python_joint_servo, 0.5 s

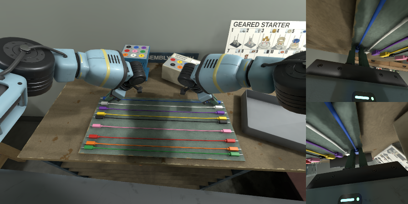R joints 115 8 -129 64 82 -94 -36, 589 -244 876, 3 -72 -69, 100 4 -1, 11. L joints 115 13 -124 70 81 -98 -31, 566 258 876, -3 70 -71, -100 -4 1, 11. Torso joints 441. Base. Camera 170 7 1348, 63 6 -77, 9 -100 0
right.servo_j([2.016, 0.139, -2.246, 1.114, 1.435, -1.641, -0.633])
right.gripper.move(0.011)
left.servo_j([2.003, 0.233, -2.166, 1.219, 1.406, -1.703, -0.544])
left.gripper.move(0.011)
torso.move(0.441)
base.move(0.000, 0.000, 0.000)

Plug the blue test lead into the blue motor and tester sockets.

right.servo_j([2.102, 0.228, -2.179, 1.203, 1.500, -1.593, -0.561])
right.gripper.move(0.000)
left.servo_j([2.085, 0.304, -2.113, 1.290, 1.461, -1.667, -0.468])
left.gripper.move(0.000)
